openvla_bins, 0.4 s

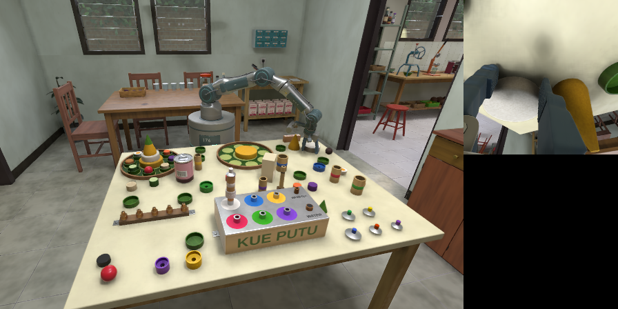R 475 -39 1586, -2 72 69, -88 -34 33, 71. Base. Camera 694, 1 -89 -45

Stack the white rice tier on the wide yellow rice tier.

146 112 162 128 100 114 199 128 128 128
